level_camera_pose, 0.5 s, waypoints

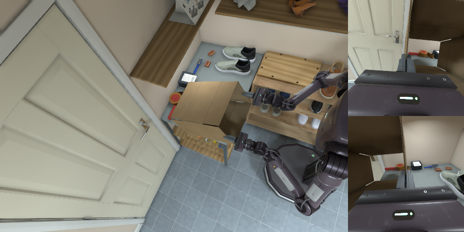R 176 1291 740, -89 10 45, 45 -1 89, 3. L 28 1293 447, -89 6 45, 45 0 89, 3. Base. Camera 2394, -21 88 43, 97 23 0
R544823435411510545545499589003 L507823362411506545545500589003 B500500500

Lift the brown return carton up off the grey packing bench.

R532790451429560536545500589000 L495790377426556538545500589000
